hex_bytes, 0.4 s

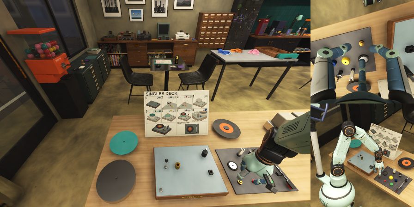R 406 595 242, -1 100 0, -76 0 65, 47, tips 0 -39 147, 24 14 147, -24 14 147. Base. Camera 681, 0 61 79, 100 0 0

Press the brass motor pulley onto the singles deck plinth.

7FE7D6968800800800DDB8008867EE79B7C47E18647C47E1800800800
